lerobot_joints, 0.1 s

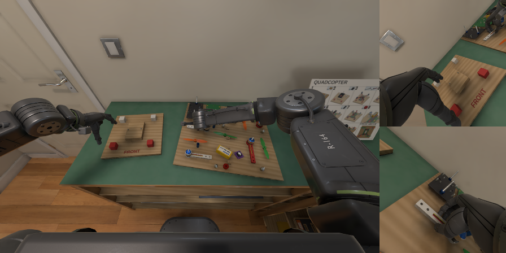R joints 89 18 -118 90 43 -63 104, 578 -47 21, 4 0 -100, 99 -15 4, 14, tips 13 27 104, 20 54 105, 5 53 105, -8 34 50, -18 34 45. L joints 121 91 -122 132 67 -59 39, 431 324 173, 0 0 -100, -99 15 0, 81, tips 13 11 103, 20 -89 104, 5 -90 105, -8 -34 56, -18 -33 50. Torso joints 757. Base. Head 0 50. Camera 131 2 563, 64 0 -77, 0 -100 0
{"right_j1.pos": 88.5, "right_j2.pos": 18.1, "right_j3.pos": -118.3, "right_j4.pos": 90.4, "right_j5.pos": 43.5, "right_j6.pos": -63.0, "right_j7.pos": 103.7, "right_grip.pos": 17, "right_thumb_x.pos": 13.0, "right_thumb_y.pos": 27.2, "right_thumb_z.pos": 103.7, "right_index_x.pos": 20.0, "right_index_y.pos": 53.6, "right_index_z.pos": 104.5, "right_middle_x.pos": 4.8, "right_middle_y.pos": 53.3, "right_middle_z.pos": 104.5, "right_ring_x.pos": -8.3, "right_ring_y.pos": 34.1, "right_ring_z.pos": 50.3, "right_little_x.pos": -17.8, "right_little_y.pos": 33.6, "right_little_z.pos": 45.3, "left_j1.pos": 121.1, "left_j2.pos": 91.0, "left_j3.pos": -122.1, "left_j4.pos": 131.6, "left_j5.pos": 66.9, "left_j6.pos": -58.8, "left_j7.pos": 38.6, "left_grip.pos": 100, "left_thumb_x.pos": 12.7, "left_thumb_y.pos": 10.6, "left_thumb_z.pos": 103.2, "left_index_x.pos": 19.7, "left_index_y.pos": -89.0, "left_index_z.pos": 104.3, "left_middle_x.pos": 5.5, "left_middle_y.pos": -89.5, "left_middle_z.pos": 105.2, "left_ring_x.pos": -8.4, "left_ring_y.pos": -33.6, "left_ring_z.pos": 55.7, "left_little_x.pos": -18.2, "left_little_y.pos": -33.1, "left_little_z.pos": 50.5, "t1.pos": 757.2, "forward.pos": 0.0, "left.pos": 0.0, "turn_left.pos": 0.0, "pan.pos": 0.1, "tilt.pos": 49.9}

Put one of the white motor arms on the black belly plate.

{"right_j1.pos": 88.5, "right_j2.pos": 18.1, "right_j3.pos": -118.3, "right_j4.pos": 90.4, "right_j5.pos": 43.5, "right_j6.pos": -63.0, "right_j7.pos": 103.7, "right_grip.pos": 0, "right_thumb_x.pos": 13.6, "right_thumb_y.pos": 36.6, "right_thumb_z.pos": 101.1, "right_index_x.pos": 19.3, "right_index_y.pos": 48.0, "right_index_z.pos": 102.9, "right_middle_x.pos": 4.6, "right_middle_y.pos": 47.7, "right_middle_z.pos": 102.5, "right_ring_x.pos": -8.3, "right_ring_y.pos": 34.1, "right_ring_z.pos": 48.7, "right_little_x.pos": -17.8, "right_little_y.pos": 33.6, "right_little_z.pos": 43.6, "left_j1.pos": 121.0, "left_j2.pos": 90.8, "left_j3.pos": -122.2, "left_j4.pos": 131.5, "left_j5.pos": 66.8, "left_j6.pos": -58.8, "left_j7.pos": 38.9, "left_grip.pos": 100, "left_thumb_x.pos": 12.7, "left_thumb_y.pos": 9.0, "left_thumb_z.pos": 103.8, "left_index_x.pos": 19.7, "left_index_y.pos": -86.5, "left_index_z.pos": 104.8, "left_middle_x.pos": 5.5, "left_middle_y.pos": -88.0, "left_middle_z.pos": 105.3, "left_ring_x.pos": -8.5, "left_ring_y.pos": -33.6, "left_ring_z.pos": 56.1, "left_little_x.pos": -18.2, "left_little_y.pos": -32.7, "left_little_z.pos": 50.3, "t1.pos": 757.1, "forward.pos": -0.1, "left.pos": 0.1, "turn_left.pos": 0.0, "pan.pos": 0.1, "tilt.pos": 49.9}
